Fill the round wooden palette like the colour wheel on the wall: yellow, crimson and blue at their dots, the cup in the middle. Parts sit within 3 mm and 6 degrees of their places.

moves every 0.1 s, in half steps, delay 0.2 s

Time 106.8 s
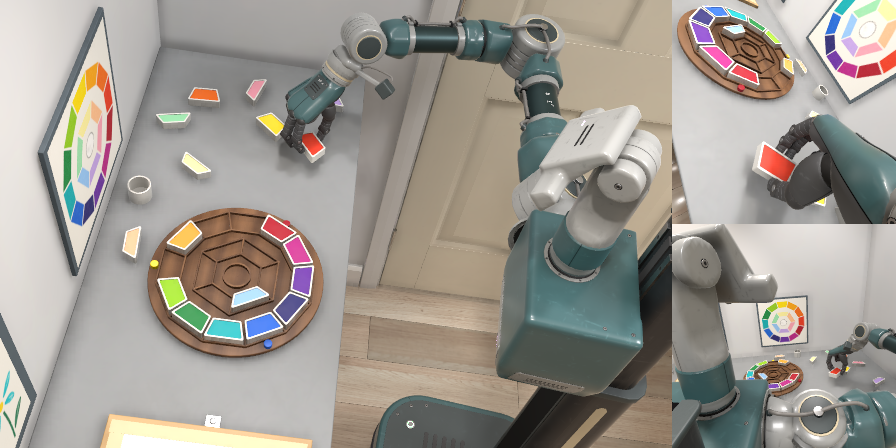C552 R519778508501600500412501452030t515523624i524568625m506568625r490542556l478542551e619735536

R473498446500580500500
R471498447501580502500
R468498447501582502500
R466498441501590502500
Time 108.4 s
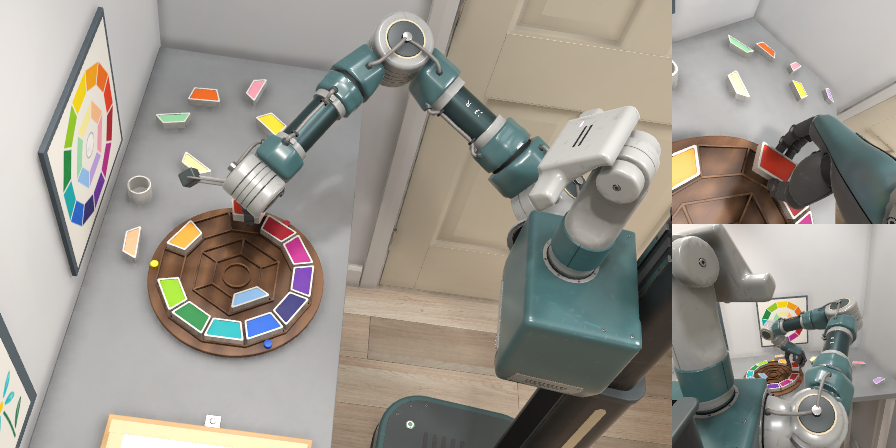C552 R496779468500600500509500600030t515523624i524568625m506568625r490542556l478542551e551709497

R501510497499498503500
R502518499499496506500
R503526501
R502528499
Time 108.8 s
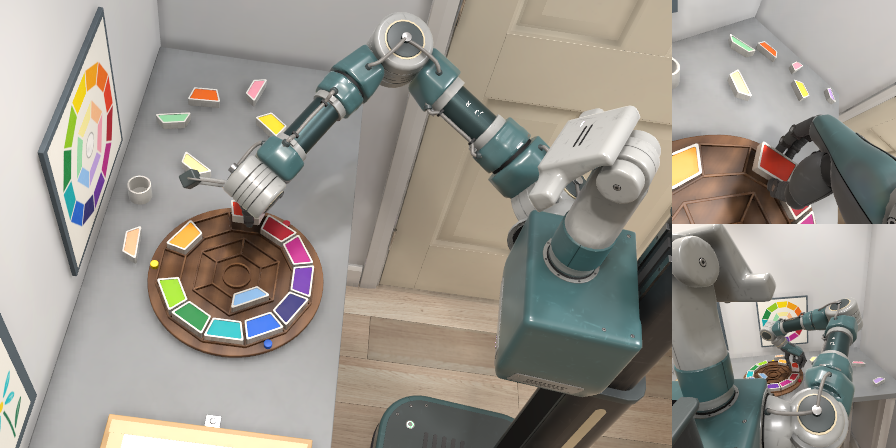C552 R496781467499600500507501600030t515523624i524568625m506568625r490542556l478542551e551710497

R501522497
R501512497501500502500
R502504499
hold
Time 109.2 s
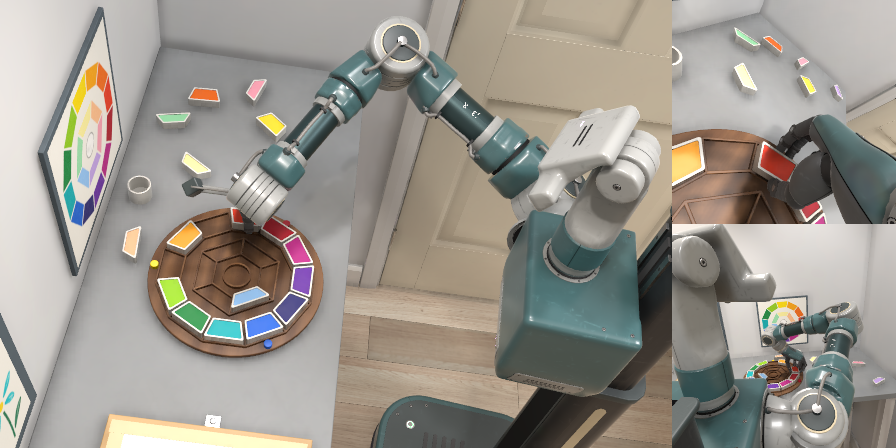C552 R496786468498600500507501600030t515523624i524568625m506568625r490542556l478542551e550712498

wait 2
R502500499t501509498i499495499m500496499
Rt500501500i500499500m500499500
Rt500499500i500501500m500501500
Rt500499500i500502500m500502500
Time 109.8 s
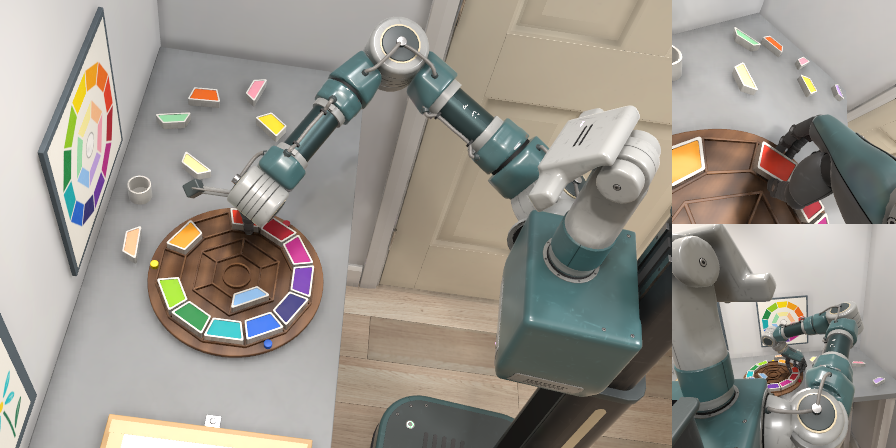C552 R496787468497600500507500600031t515523625i524568625m506568625r490542556l478542551e550713498

R502492496t500499500i500503500m500503500
R502480496t500498500i500503500m500503500
R502464499t500495500i500506500m500506500r500500503l501498502
R498456504500502500500r500499504l501498503
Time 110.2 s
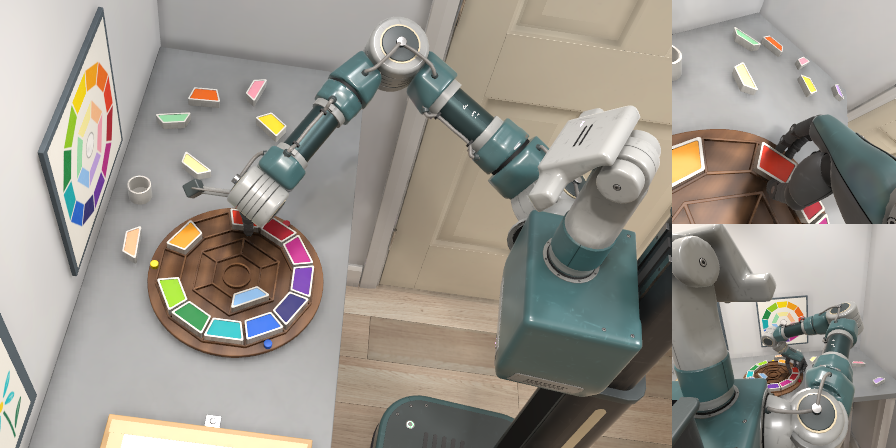C552 R496786468497600500507500600035t515521625i524571626m506571625r490542556l478542551e551712498

R485460517500512500500t500498500m500504500r501497504l500498506
R466470536501526502500r500499505e496494491
R440486565502542506500r500500504e484510482
R420498590503554508500r500501503l501500502e471526473
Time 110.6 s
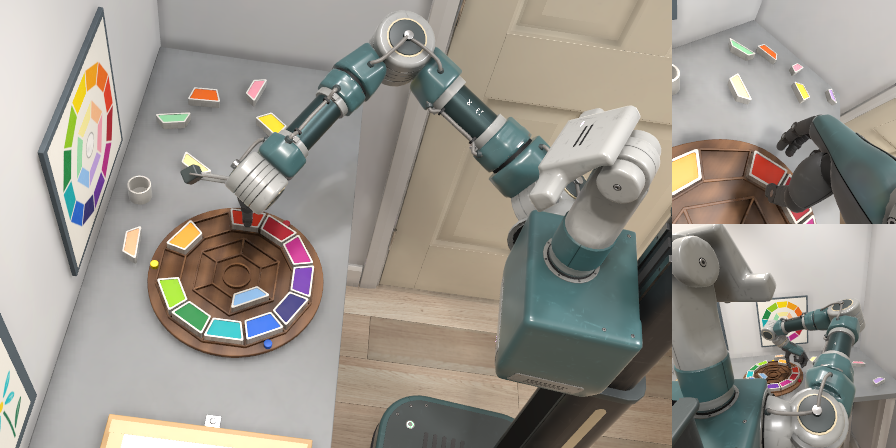C552 R494778470497600500513501599045t515517625i524576626m506577626r490540561l478539556e551709497

R421510591504556507500r500500502l501500502
R429516582504550507500r500500502
R441518567504542507500
R456518550503532505500
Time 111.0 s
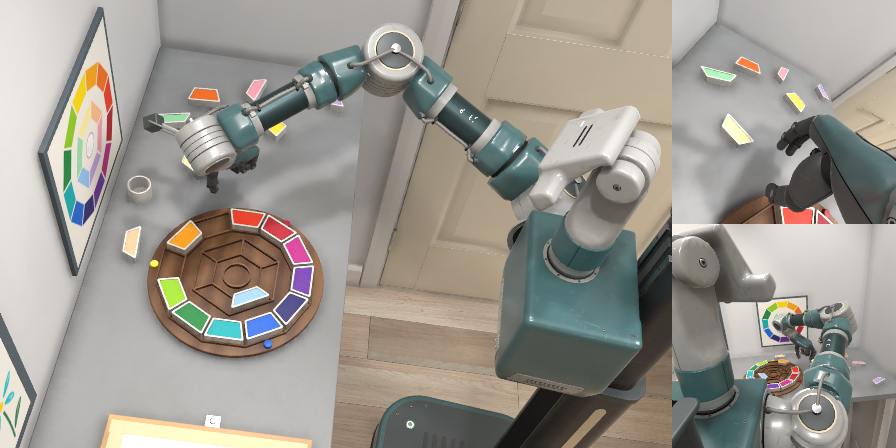C552 R480778486494600502543500590045t515517625i524577626m506577626r490541564l479539559e547714493

R472514530504520502500
R489508512
hold
R503498498501500502500
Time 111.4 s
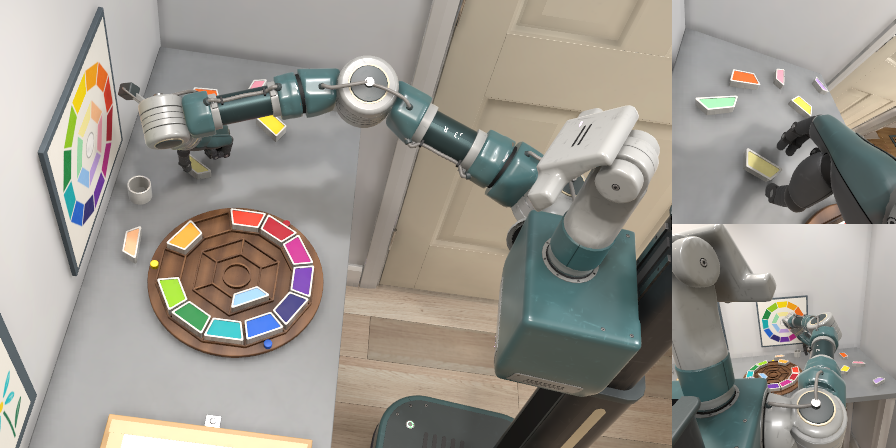C552 R470781498493600506564500577045t515517625i524577626m506577626r490541566l479539559e539724483

hold
R502502499t500506500i500494500m500495500
R502512499
R502520499t500506500i500494500m500495500
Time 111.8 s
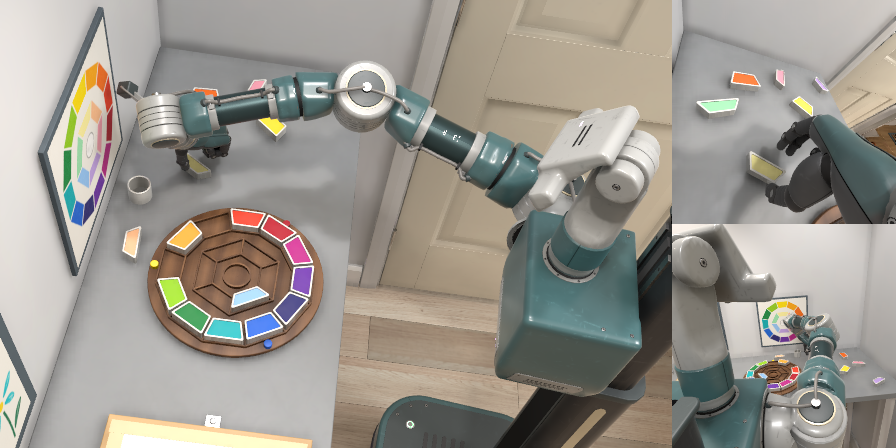C552 R470781498492599507564500577045t515517625i524577626m506577626r490541566l479539559e539723484

R502526499t500505500i500494500m500495500
R502526499t500505500i500494500m500495500
R502524499t500505500i500494500m500494500
R500518500t500506500i500494500m500494500
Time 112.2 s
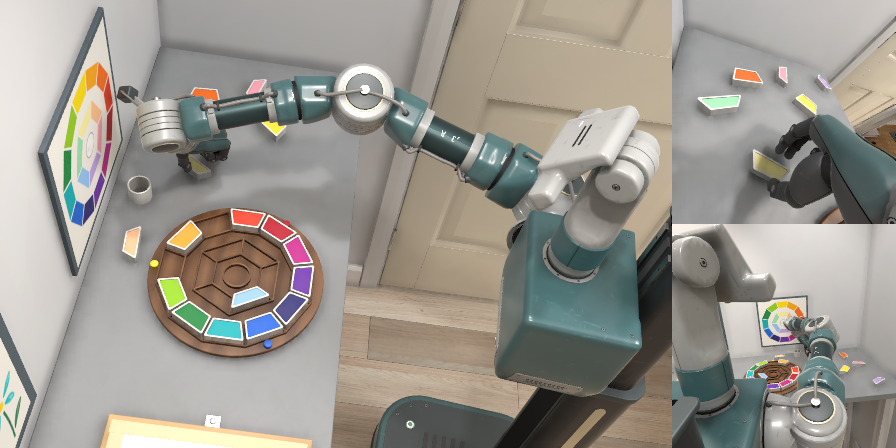C552 R469785498492599507564500577031t515524625i524569626m506571626r490541566l479539559e539725484

R500512500t500503500i500496500m500494500
Rt500502499i500498499m500499499
R502504496t501509497i499495498m500497498
R502502496t501516496i499493498m500495498r500500497l500500498
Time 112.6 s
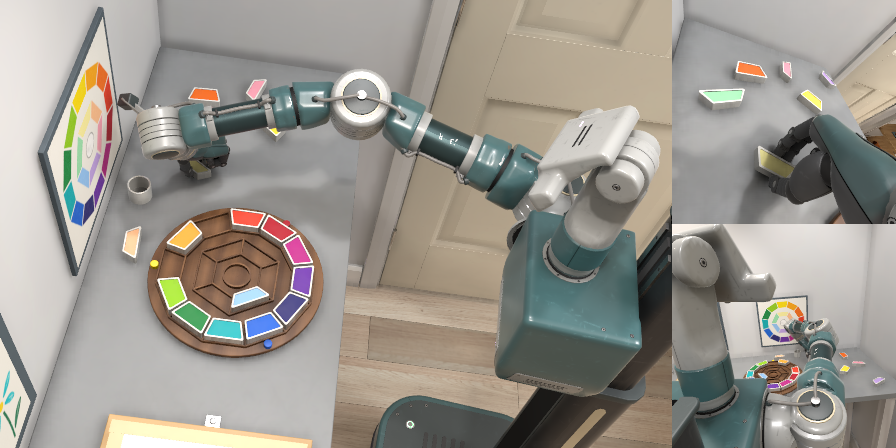C552 R469789499492599507564500577022t515527625i524564626m506564626r490541566l479539559e538728483

Rt502520494i498490497m500492497l501500497
Rr500500497
Rt502518495r500500497l501501497
Rm499492497
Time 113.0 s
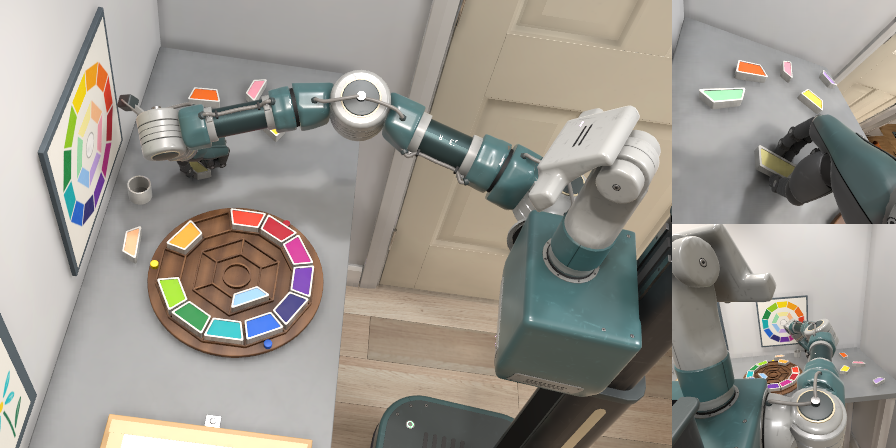C552 R469789498492599507564500577020t515529624i524563626m507564625r490541563l479539557e538728483

R503496498r500500497l500500498
R505488497r500501497l500500498
R508472490500492500500
R508454476500474500500r500501498l500501498e518454517
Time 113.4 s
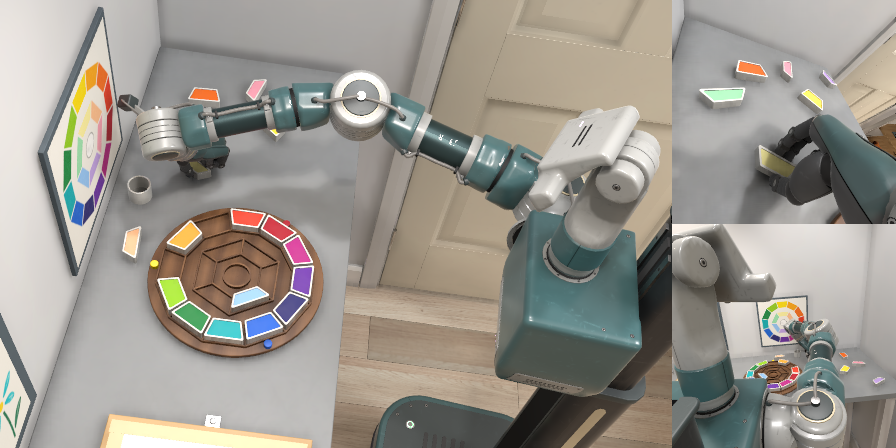C552 R469789498492599507564500577020t515529624i524563626m506564625r490541560l479540554e538728484

R510444456500450500500
R514448434500426500500r499501498
R516462418498408501500
R517480408498396501500r500501499l500501499e543454544
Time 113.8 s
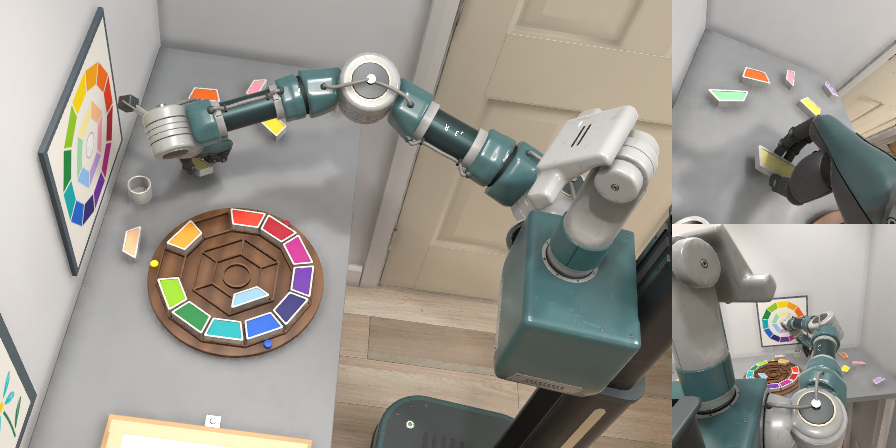C552 R470781492491599505543500590020t515529624i524563626m506564625r490542557l479541552e544716490

R518492403498392501500e540464541
R519498400500390500500e537478538
R517498401498390501500e535492539
R517498401498388501500e532500539
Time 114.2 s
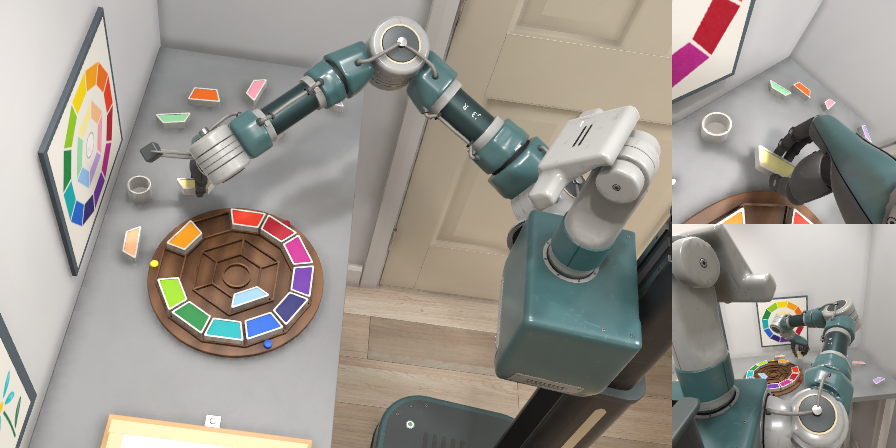C552 R473777473490599497471500596020t515529624i524563626m506564625r490543556l478542551e552708498

R516500404498390501500e524510534
R516504406498396501500e518514529
R513508420498412501500
R510508441498438501500
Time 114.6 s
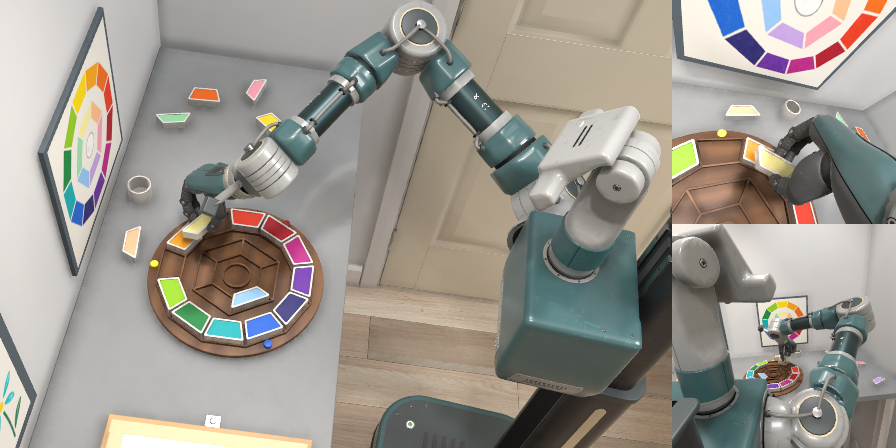C552 R477777453495600491412500547020t515529624i524563626m506564625r490543556l478542551e558709505

R504508466497464499500
R502504484499484498500
hold
hold
